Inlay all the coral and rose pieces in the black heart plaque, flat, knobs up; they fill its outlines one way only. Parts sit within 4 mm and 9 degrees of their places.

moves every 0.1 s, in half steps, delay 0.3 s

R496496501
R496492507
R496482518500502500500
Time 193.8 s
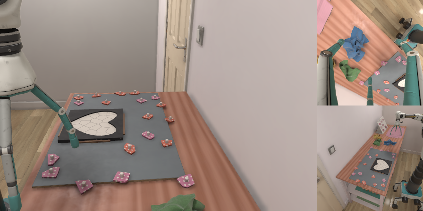C525 R445572338500600500469500595175t500404700i583548700m417548700e361511304

R494462547500506500500
R491440583500510500500
R489432615500514500500
R486436634500516500500
R484454643500518500500
R483472645500518500500
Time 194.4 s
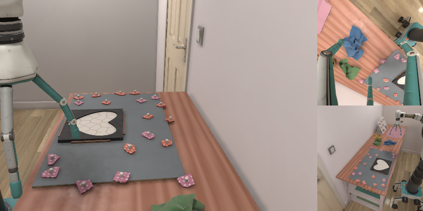C525 R444566346500600500472500596175t500404700i583548700m417548700e366512305

R483486647500520500500
R483494647500520500500
R486496649502520499500
R485498647502518499500e601512560
R483498647502518501500e601508568
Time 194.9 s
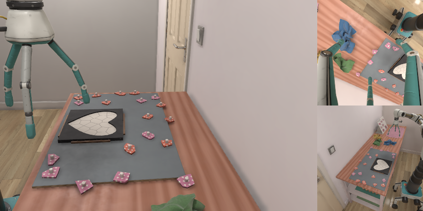C525 R442559374500600499485501599175t500404700i583548700m417548700e385516312

R483498647501518502500e603508578
R484498649500520500500e598492582
R484498649502520499500e589474584
R483496647502520499500e582462590
R483496647502520499500e577456594
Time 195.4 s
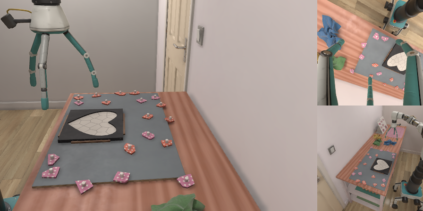C525 R439559403500600499498501600175t500404700i583548700m417548700e408518327

R483496647500518500500e575454602
R483498647500518500500e571464612
R483498647502518499500e564476616
R483498647502520499500e557482621
R485498647502520499500
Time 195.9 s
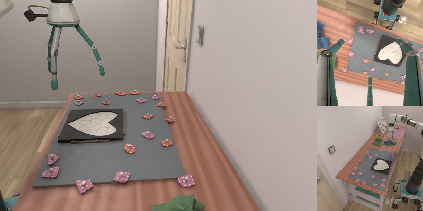C525 R436559433500600499511501599175t500404700i583548700m417548700e425509349

R483498647502520499500
R483498647501518498500
R483498647501518498500
R483498639501518498500
R484498628502516499500
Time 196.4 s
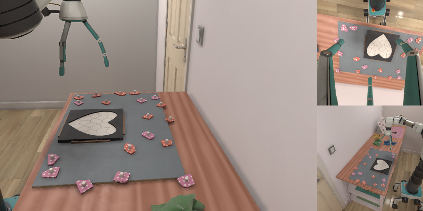C525 R434559462500600500524501597175t500404700i583548700m417548700e435506376

R487498601502512499500
R491498569500508500500
R493498537
R496498518
hold
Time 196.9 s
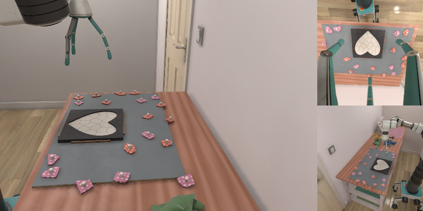C525 R431559487500600499535501594175t500404700i583548700m417548700e437504399

hold
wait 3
R496496501
R494496502
hold
hold
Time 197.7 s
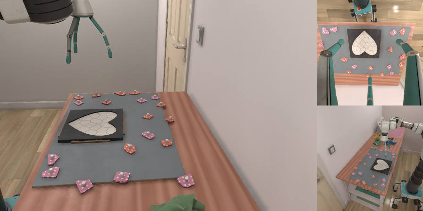C525 R431559490500600500536500593175t500404700i583548700m417548700e437504401

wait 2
R497502503
R497512503e504524499
R499526502e506546500
R499542502e510566499
R501556502e511580503
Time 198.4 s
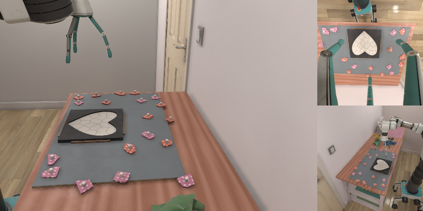C525 R430559490500600500536500593175t500404700i583548700m417548700e437505401

R498564501e513588503
R496566501e513590503
R498558501e513578501
R499550502500500500500e513570501
R497552503e513570503
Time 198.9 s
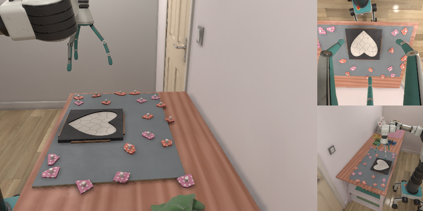C525 R431569490500600500536500593175t500404700i583548700m417548700e440520402

R497552503e513568503
R498546501e513564503
R498544501e515560502
R496548501e518568504
R496556501e518574506
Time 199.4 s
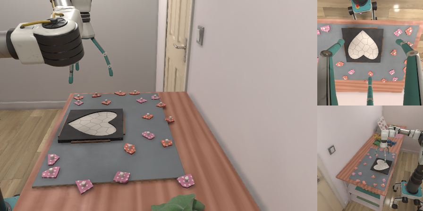C525 R431580490500600500536500593175t500404700i583548700m417548700e442533403

R499554502e518574506
R499550502e518568504
R496546501e518564504
R496544501e520562505
R496542501e520564507
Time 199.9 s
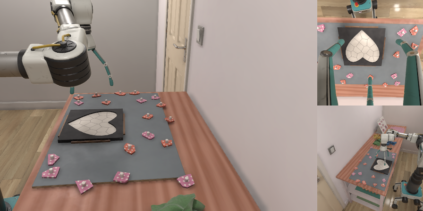C525 R431591490500600500536500593175t500404700i583548700m417548700e445546404

R496532501e520558507
Re516540506
hold
R494500502
hold
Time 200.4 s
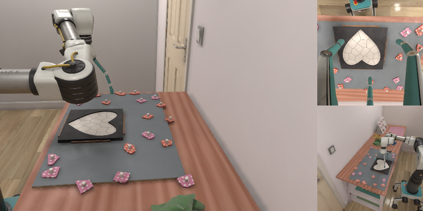C525 R431599490500600500536500593175t500404700i583548700m417548700e449557406

hold
hold
hold
R500500500
R504500493500494500500t500506500i495497500m505497500e500498484
R514500484500484500500t500512500i490494500m510494500e500488467
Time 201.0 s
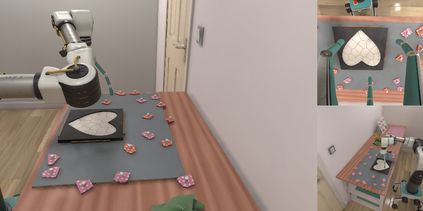C525 R430600490500600500536500593175t500404700i583548700m417548700e450558407

R535498460500462500500t500512500i490494500m510494500e498464436
R557498435499440498500t500511500i491495500m509495500e493446405
R577498415500422500500t500511500i490495500m510495500e486434377
R586498405500410500500t500511500i490495500m509495500e479444375
R589496400500406500500t500511500i491495500m509495500e475456381
R591496399500402500500t500511500i491494500m509494500e474478393
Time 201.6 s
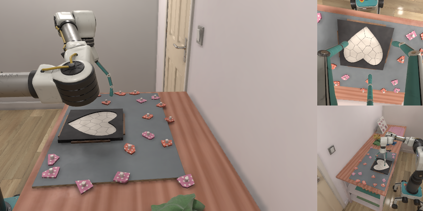C525 R437600483500600499514500599148t500420700i570540700m430540700e449550394

R591498397500402500500t500511500i491494500m509494500e474500403
R591498399500402500500t500511500i490494500m510494500
R591498397499402498500t500511500i490494500m510495500
R591498399499402498500t500511500i490494500m510495500
R587504400499404498500t500512500i490494500m510494500
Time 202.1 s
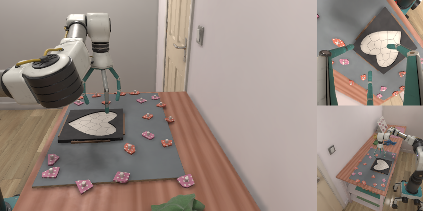C525 R455600464500600500452500588111t500439700i554531700m445531700e444546373

R583516406499410498500t500512500i490494500m510494500
R568540422499424498500t500512500i490494500m510494500
R551562441498442499500t500512500i489494500m510494500e483536461
R530576465498464499500t500512500i489494500m511494500e489534474
R514574484t500506500i490495500m510494500
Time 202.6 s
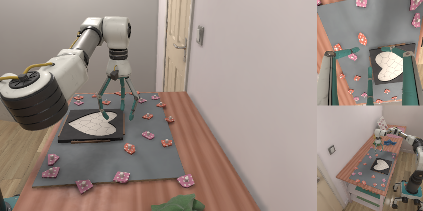C525 R474601444500600501409499541074t500458700i538522700m462522700e440552360

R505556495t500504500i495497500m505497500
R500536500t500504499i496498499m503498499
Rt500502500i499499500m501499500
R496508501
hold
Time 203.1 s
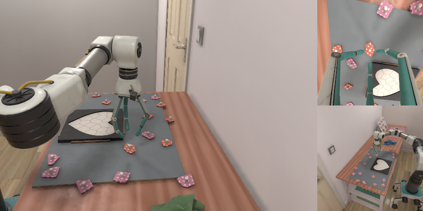C525 R479614438500600500402500521044t500472700i525514700m475514700e439558357

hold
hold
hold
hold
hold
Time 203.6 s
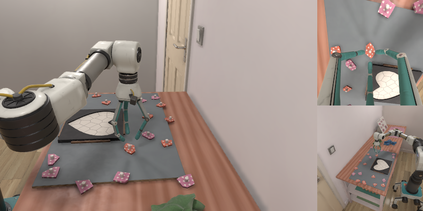C525 R479616438500600500402500521042t500473700i524513700m476514700e438558357

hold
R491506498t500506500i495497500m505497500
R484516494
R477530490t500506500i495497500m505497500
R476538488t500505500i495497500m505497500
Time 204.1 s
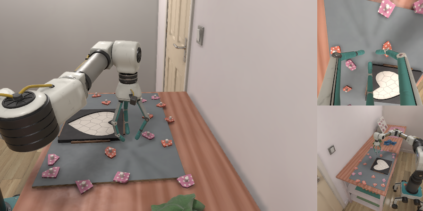C525 R479617438500600500402500521039t500474700i523513700m477513700e438558356

R481540491t500504499i496498499m504498499
R488536495t500508498i490495497m510495497
R494526500t500505500i496498500m504498500
R498516501i498499501m502499501
R498508501t500502501i499499502m501499502
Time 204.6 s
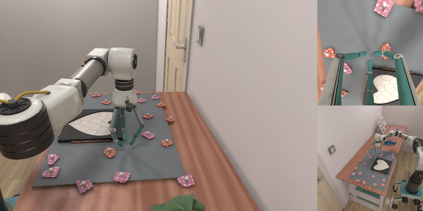C525 R476623436500600500402500521022t500483699i515509699m484509699e437562353

Rt500504500i496498500m504498500
Rt500504500i496498500m504497500
Rt500504499i495497498m505497498
Rt500501500i499499500m501499500
hold
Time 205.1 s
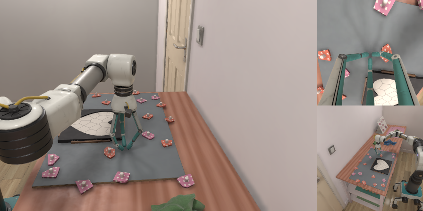C525 R476626436500600500402500521008t500490699i509505700m491505700e436563353

Rt500496501i504502501m496502501
R498490501t500490500i508505500m492505500
R498478501t500486500i513507500m488507500
R502456499500502500500t500485500i514508500m487508500
R507440494500506500500
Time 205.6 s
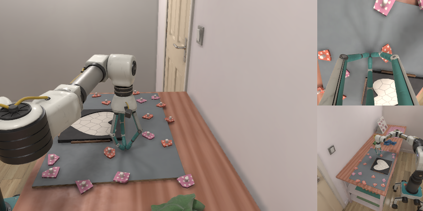C525 R476626435500600500402500521011t500487700i510506699m489506699e436563353

R527438478500518500500
R551448459500534500500i501501500e496476493
R576466443500548500500
R589480431500558500500
R596490425500562500500
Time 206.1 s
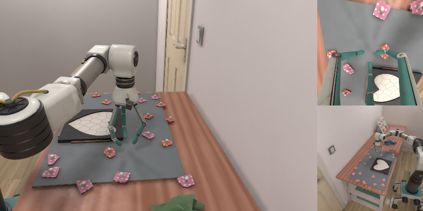C525 R479617433500600500404500529042t500473700i524514700m477514700e436559353

R599496422499564498500
R602496423499566498500
R604498423499566498500
R602498423499566498500e515494525
R601498421499564498500e519492532
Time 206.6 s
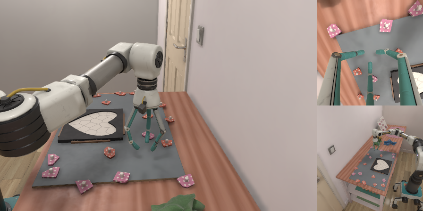C525 R499615418500600501425499566042t500473700i524514700m476514700e436558352

R598496424499562498500e521490540
R591496428499558498500
R572498444498548499500
R549502460498534499500
R527502478498520499500
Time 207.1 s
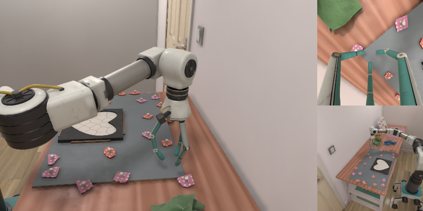C525 R520615403499600501460499592042t500473700i524514700m476514700e439556359

R511502489
hold
hold
hold
hold
